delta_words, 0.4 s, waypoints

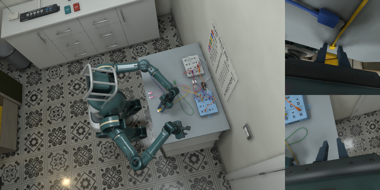R 45 1530 368, 42 90 9, 19 1 -98, 25. L -125 1684 590, -55 76 -35, 52 -1 -85, 29. Base. Camera 1699, -15 91 39, 99 16 0

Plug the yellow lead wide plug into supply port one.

L down 1 tipaway 0 close 29 B500500500
